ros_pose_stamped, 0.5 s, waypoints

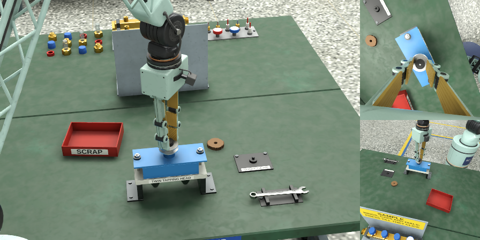R 98 -627 189, 0 0 -100, -31 95 0, 39. Base. Camera -879 233 1137, 60 -56 -57, -69 -72 -3
pose: {position: {x: 0.0982, y: -0.6267, z: 0.1890}, orientation: {x: -0.156, y: 0.988, z: 0.000, w: 0.000}}
gripper: {position: 0.0395}
base: {forward: 0.0000, left: 0.0000, turn_left: 0.000}

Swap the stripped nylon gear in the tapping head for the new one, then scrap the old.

pose: {position: {x: 0.0982, y: -0.6267, z: 0.1891}, orientation: {x: -0.534, y: 0.846, z: 0.000, w: 0.000}}
base: {forward: 0.0001, left: 0.0001, turn_left: 0.000}
